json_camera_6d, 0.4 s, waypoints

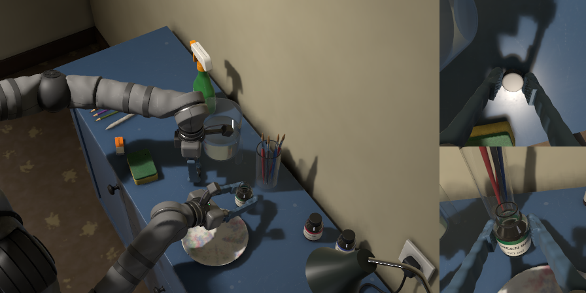R 67 126 1547, 75 -20 64, 60 61 -51, 40. L -69 67 1631, 1 64 77, -4 77 -64, 30. Camera 2131, -2 -64 -77
{"right": {"position": [0.067, 0.126, 1.547], "rotation": [0.286, -0.764, -0.578, 0.602, 0.613, -0.512], "gripper": 0.040}, "left": {"position": [-0.069, 0.067, 1.631], "rotation": [0.999, 0.024, -0.034, -0.040, 0.770, -0.637], "gripper": 0.030}}

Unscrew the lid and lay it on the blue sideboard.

{"right": {"position": [0.144, 0.148, 1.540], "rotation": [0.312, -0.734, -0.603, 0.493, 0.668, -0.558], "gripper": 0.031}, "left": {"position": [-0.069, 0.077, 1.643], "rotation": [0.999, 0.024, -0.034, -0.040, 0.770, -0.637], "gripper": 0.050}}
